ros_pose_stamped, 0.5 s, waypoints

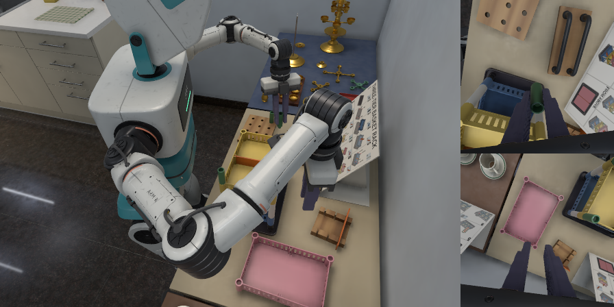R 450 -290 382, 0 0 -100, 0 100 0, 24. L 438 177 220, 5 -20 -98, 97 22 1, 19. Base. Camera 316 -692 969, -6 68 -73, 100 3 -5
right_pose: {position: {x: 0.4497, y: -0.2899, z: 0.3819}, orientation: {x: 0.002, y: 1.000, z: 0.001, w: 0.001}}
right_gripper: {position: 0.0237}
left_pose: {position: {x: 0.4385, y: 0.1773, z: 0.2196}, orientation: {x: 0.620, y: 0.778, z: -0.061, w: 0.081}}
left_gripper: {position: 0.0195}
base: {forward: 0.0000, left: 0.0000, turn_left: 0.000}

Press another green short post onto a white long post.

right_pose: {position: {x: 0.4495, y: -0.2898, z: 0.3821}, orientation: {x: 0.002, y: 1.000, z: 0.001, w: 0.001}}
left_pose: {position: {x: 0.4521, y: 0.0884, z: 0.2829}, orientation: {x: 0.613, y: 0.783, z: -0.062, w: 0.082}}
left_gripper: {position: 0.0005}
